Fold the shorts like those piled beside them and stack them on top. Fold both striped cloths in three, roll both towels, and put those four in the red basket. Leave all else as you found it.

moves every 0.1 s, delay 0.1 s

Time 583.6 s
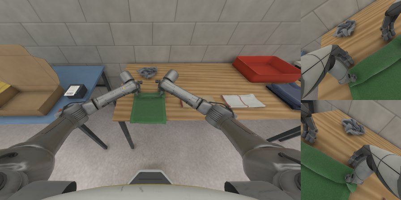C549 R519652403486598489494510599038t514524634i525578635m506578635r489578631e583607313 L473651401514598489496490401038t514476634i525422635m507422635r488422632e407605312 E500549

R500504499 L500504499
hold
hold
hold
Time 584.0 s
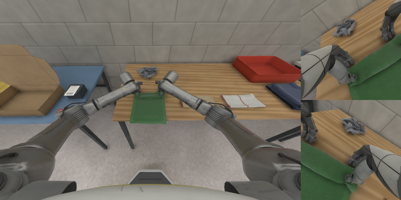C549 R519653403487599489494510599038t514523634i525578635m506578635r489578631e583608313 L473653401514598490496490401038t514476634i525422635m507422635r488422632e408605312 E500549

R500500498499500500500t501504500i500497500m500497500r500496500 L500501499499500500500t501496500i500503500m500503500r500505500
R500501498498500500500t501505500i500496500m500495500r500495500 L500501498498500500500t501494500i500505500m500505500r500506500
R500501498498500500500i500496500m500495500r500495500 L500501498497501500500r500506500
R500500498498500500500t501504500i500496500m500495500r500495500 L500500498497501500500t501495500i500505500m500505500r500506499
R500500498498500500500t501504500i500496500m500495500r500495500 L500500498497500500500t501495500i500505500m500505500r500506500
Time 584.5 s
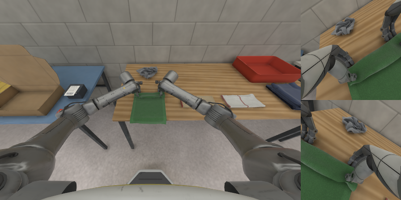C549 R519653403487598487494512599031t515526634i525574635m506573635r489574631e582608314 L473653400514598487496487401030t515473634i525426635m507427635r488428632e408605312 E500549

R500500499498499500500t501504500i500496500m500495500r500495500 L500500498498500501500t501495500i500505500m500505500r500506500
R500500499498499500500t501505500i500496500m500495500r500495500 L500500498498500500500t501495500i500505500m500505500r500505500
R500499498498500500500t501505500i500496500m500495500r500495500 L501500498497501500500t501494500i500505500m500505500r500506500
R500499498497500500500t501505500i500496500m500495500r500494500 L501500499497501500500t501494500i500505500m500505500r500506500
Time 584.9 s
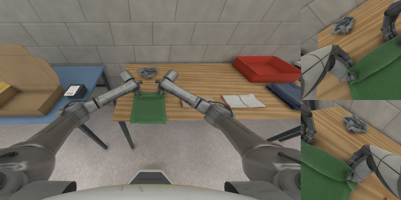C549 R519653403487598484493515599023t515529634i525569635m506567635r489568632e582607314 L473653400513598483495483402022t515470635i525432636m507432635r488435632e409604313 E500549

Rt501506500i500496500m500495500r500494500 L501500499497500500500t501493500i500506500m500505500r500506500
R500500498498500499500t501506500i500495500m500495500r500494500 L500500498497500500500t501492500i500506500m500505500r500506500
R501500498498500499500t501507500i500495500m500494500r500494500 Lt501491499i500506500m500505500r500506500
R500499498497499500500t501507499i500495500m500494499r500494500 L500500498499500500500t502490499i500507500m500506500r500506500
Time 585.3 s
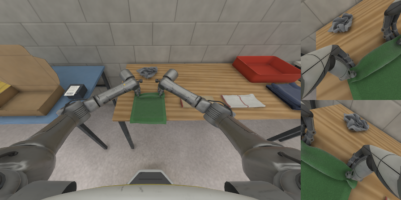C549 R519653402487597480493519598014t516533635i525564635m506562636r489560632e581606315 L473653399513597478495479402012t516466636i525438636m507438636r488442632e410602315 E500549

Rt501503499i500494500m500493499r500494500 Lt501495498i500507499m500506499
R500500498499500500500i499493499m500492498r500494499 Li499509498m500507499
Ri499492499m500492498 Li499507498m500508499
Ri499492499m500492498 Li499504499
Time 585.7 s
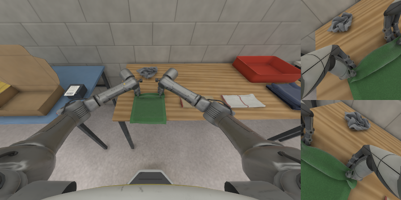C549 R519653401487597477492522597011t516533635i526561636m507559637r489554632e580605316 L473653399513596477495478403007t516465635i526443637m507442636r488447632e410602315 E500549

Ri499492498m500497498 Lt502481495i497509497m499505497
Rt502513497m499494497 Lt504467488i496515493m499508494
Rt503526492i497486494m499491495 Lt506457482i494521490m499511493
Rt505538485i495481491m499487494 Lt505459482
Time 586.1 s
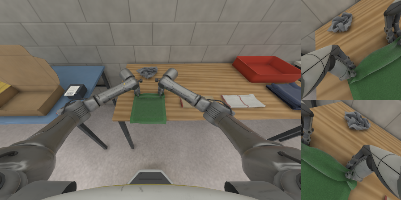C549 R519653401487597477493522597009t515531635i526557636m507557637r489552631e580605316 L473653399513596477495478403005t516465635i525446636m507443637r488448632e410602315 E500549

Rt505541482i494479490m499487493 Lt505460482
Rt505540482m498487493 Lt505459481i493521490m496515492
Rt505540482 Lt505459481
Rt505540482m498486493 Lt505459481
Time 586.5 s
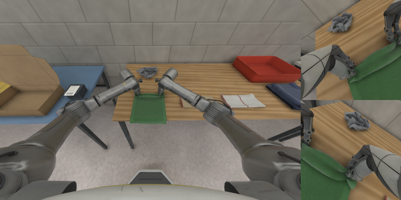C549 R519653401487597477493522597003t516534635i525552634m508555636r489552631e580605316 L473653399513596477495477403003t516463635i526446636m508442637r488448632e410602315 E500549

Rt505540482 Lt505460481
Rt505540482i495482492 Lt505460481i494523489
Rt505541482m496486493 Lt505460481
Rt505541482i495482491 Lt505460481
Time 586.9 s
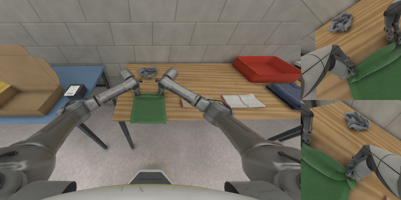C549 R519653401487597477493522597003t516534635i525551635m509555636r489551631e580605316 L473653399513596477494478403002t516463635i525445636m502444636r488449632e410602315 E500549

R501500499t506542482m496486493 Lt505460481
Rt506542482i495482491 Lt505460481
R501499498502500500500t506542481 L499499498502500500500t505460481
R502495496506501500500t506542481 L499496497506499500500t505460481
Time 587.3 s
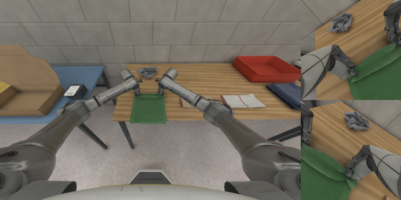C549 R519653401487597477493522597002t516534635i525551635m510555637r489552631e580605316 L473653399513596477494478403002t516463635i526445636m502444636r488449632e410602315 E500549

R503492493510501500500t506543481 L498493495510499500500t505460481
R503490491512501501500t506543481 L498490494512498500500t505460481e486507489
R502490491513501501500t506543481 L497490493514498500500t505460481
R502491492515502501500t506542481 L498491492515498500500t505460481
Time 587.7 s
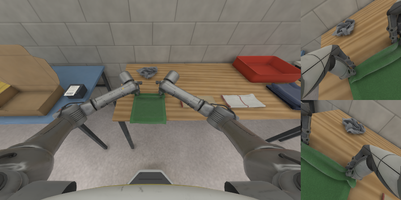C549 R520650399486599491494508600002t516535636i526550634m510555637r489551631e585609312 L473650398514599491496491400002t516462635i526445636m502444636r488449632e406605311 E500549

R502493492516502500500t506542481 L497493491516498499500t505460481
R502494491517502500500t506542481 L498493492517497499500t505460481
R502494491517502501500t506542481 L498493492518497500500t505461481
R503494491517503501500t506542481e507518478 L498493492518497500500t505461481
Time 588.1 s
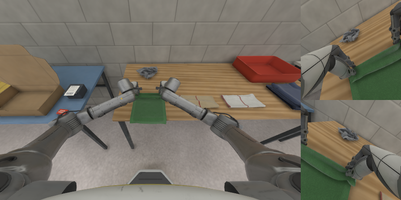C549 R520647397486598514497486599002t516535636i526551635m510556638r489552631e590616304 L473647396514598514500514401001t516462635i526445636m502444636r488449632e401611304 E500549

R503494491517503501500t506542481e505517478 L498494491517498499500t505461481
R502496490517502500500t506542481 L498496490517498499500t505461481
R502498489517502500500t506541481 L498497490517498500500t505461481
R502499489517502501500t505541481 L497498489517497500500t505461481
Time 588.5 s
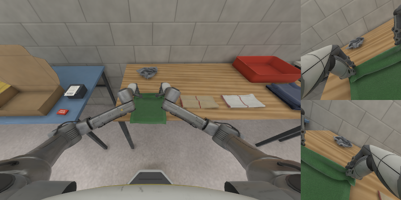C549 R520645395486592537501463593002t516536635i526551635m510557638r489552631e592623295 L473646393514592537503537407001t517461635i526445636m502444636r488449632e400620295 E500549

R502499489517502501500t505541481 L497498490517497500500t505461482e502519476
R503499490517503501500t505541481 L498498490517497499500t505461482
R502499491515502500500t505541481 L498499491514498499500t505462482
Rt505541481 L498499494509499500500t505462482
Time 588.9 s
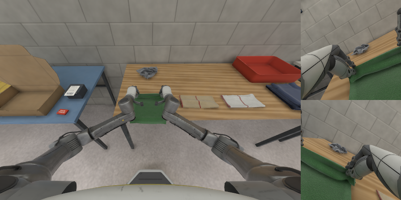C549 R520644392486581557505443582002t516537635i526552635m510557639r489552631e590632284 L473644390513581557506557418000t517461635i526444636m502444636r488449632e401628285 E500549

R502500498t505540481 Lt505462482
Rt505540481m495483490 Lt505462482
Rt505540481 Lt505462482
Rt505540481 Lt505462482
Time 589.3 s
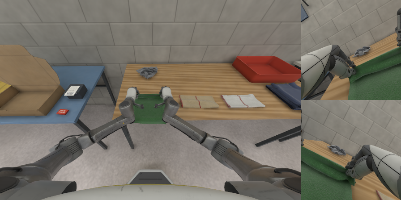C549 R520645391486578561505439579002t516537635i526552635m510558639r489552631e589634280 L473645390513578561506561421000t517461635i526445636m502444636r488449632e402630281 E500549

R502498497502501500500t505540481 L497498497501500500500t505462482
R502499492505501500500t505540481 L498498492504499500500t505462482
R502499488507501500500t505540481e501506487 L498499488506499500500t505462482
R502499486507501500500t505540481 L499499486508499500500t505462482
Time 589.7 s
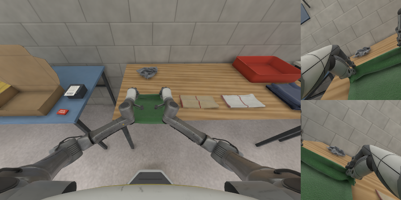C549 R520644389486576564506436577002t516537635i526552635m510558639r489552631e589635278 L473644388512576563507563423000t517461635i526445636m502444636r488449632e402631280 E500549

R501500486506501500500t505540481 L499499487507499500500t505462482
R501502489t505540481 L498501489t505462482
R501503491t505540481 L498502491t505462482
R502503492501500500500t505540481 L498503492t505462482
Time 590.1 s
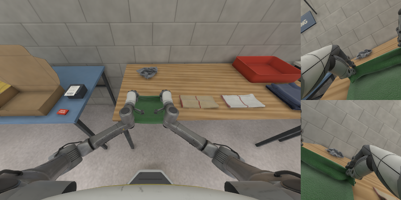C549 R520645385487572569506432573002t516537635i526552635m510558639r489552631e589638273 L473645384512572569508568427000t517460635i526445636m502444636r488449632e402635274 E500549

R502503492t505540481 L498504492t505462482
R502503491t505540481 L498503492t505462482
R501504491t505540481 L498503492t505462482
R501504492t505540481 L498503492t505462482e497500497
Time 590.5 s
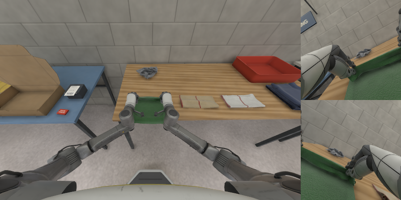C549 R520646382487571569506431572002t516537635i526552635m510558639r489552631e589639270 L473646381512572569508568427000t517460635i526445636m502444636r488449632e402636271 E500549

R501504493t505540481 L499504492t505462482
R501504493t505540481 L499504493t505462482
R501505493t505540481 L499504493t505462482
R501504493t505540481 L499504493t505462482
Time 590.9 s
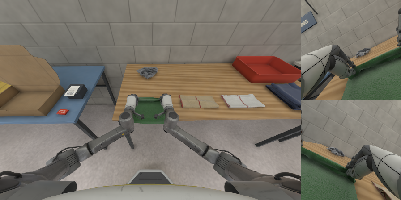C549 R520648379487571569506431572002t516537635i526552635m510558639r489552631e589640267 L473649378512572569508568427000t517460635i526445636m502444636r488449632e401636269 E500549

R501504494t505540481 L499503494t505462482
Rt505540481 Lt505462482
Rt505540481 Lt505462482
Rt505540481 Lt505462482
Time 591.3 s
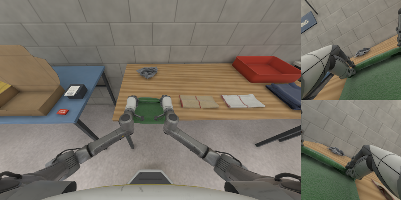C549 R520650378487571569506431572002t516537635i526552635m510558639r489552631e589641265 L473650377512572569507568427000t517460635i526445636m502444636r488449632e401637268 E500549

Rt505540481 Lt505462482
Rt505540481 Lt505462482
Rt505540481 Lt505462482
Rt505540481 Lt505462482
Rt505540482 Lt505462482m504513494
R501500498t504534486i495486493m496487492r500502500 Lt504468486i495518492m504511495r500497500
R500500498499500500500t501515494i498501499m497499495r500508500 L500498500t501487494i498502497m503499497r500488501
R500499499t499496499i501514501m498511498r500513500e502498504 L500497501t499506498i500487499m500489498r500484501
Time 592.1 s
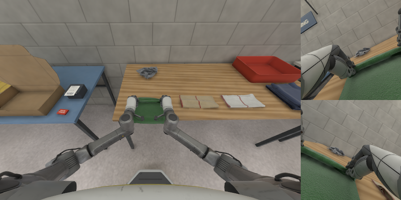C549 R520650377487571569506431572002t516538635i524555636m509559639r489553631e589641265 L473650377512572569508568427000t517460635i525444636m507443637r488447632e402637268 E500549

R500498501t499491499i502516500m498512497r500517500 L499496502t498511500i500485500m500486499r500484500
R501497501t498490499i500517499m498512498r500512500 L499496502t498514501i499486499m500487500r500490499
R500497501t499493500i499508499m499506499r500507500 L500496502i499492500m500493501
R500496501t500498500i500501499m500501500 L500496501t500502500i500498499m500498500
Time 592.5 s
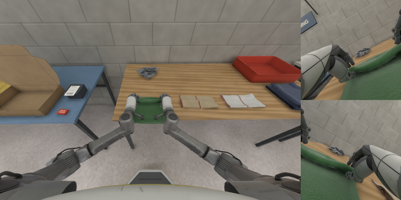C549 R520650378487572568506432573027t515530634i525573636m506572635r489570631e590640266 L473649378512572569508568427026t515470634i525428635m507428635r488429632e402637268 E500549

R499496501 L500497501i500501500m500501500
R499497497i500498500 L500497497
R500498491 L500498491
R501498487499500500500 L500498487498500500500
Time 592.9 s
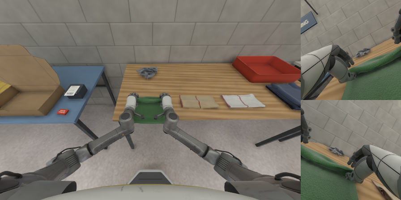C549 R520649377487572568506432573026t515529634i525572635m507572635r489572631e590640266 L473648377512572569508568427027t515471634i525428635m506428635r488428631e402637269 E500549

R500497487497500500500 L500498486496500500500
R500493491493499499500 L501492491493501500500e494495506
R500486497489498499500 L500486497489502500500e492489517
R501481504486498499500 L500481505486502501500e493485527
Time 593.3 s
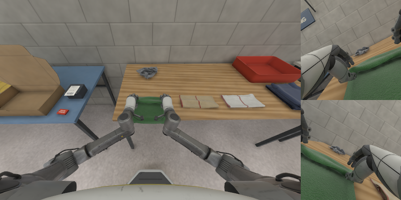C549 R520647373486576563505437577026t515529634i525572635m507572635r489572631e591641265 L473646373512576563507563423027t515471634i525428635m506428635r488428631e400636268 E500549

R500480509484498499500 L500480509484502501500e495482533
R499485507488498499500 L501484507488502501500
R499491502494499500500 L501491502494501500500
hold
